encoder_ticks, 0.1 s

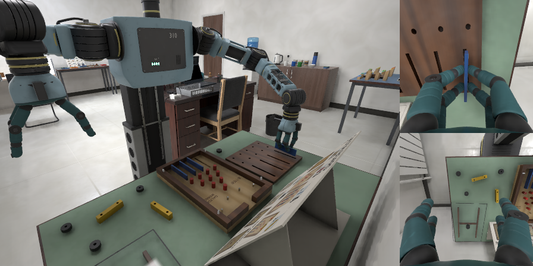R joints 83 111 -77 134 96 -92 -67, 290 -409 1079, 0 0 -100, 0 100 0, 112, tips 19 -66 131, 19 66 131, -19 66 131, -19 -66 131. L joints 55 61 -82 86 74 -66 -68, 465 362 834, 1 0 -100, 8 100 0, 1, tips 18 8 131, 19 -9 131, -19 -10 131, -19 8 131. Torso joints 781. Base. Camera 786 -434 1256, -68 61 -41, 67 74 -2
2987,3316,1170,3573,3140,997,1286,112,19,-66,131,19,66,131,-19,66,131,-19,-66,131,2675,2738,1120,3021,2887,1292,1277,1,18,8,131,19,-9,131,-19,-10,131,-19,8,131,781,0,0,2048

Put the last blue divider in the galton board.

2988,3316,1171,3573,3141,996,1286,112,19,-66,131,19,66,131,-19,66,131,-19,-66,131,2717,2779,1098,3135,2886,1257,1116,0,18,-5,124,19,12,121,-19,9,121,-19,-12,120,780,0,0,2048
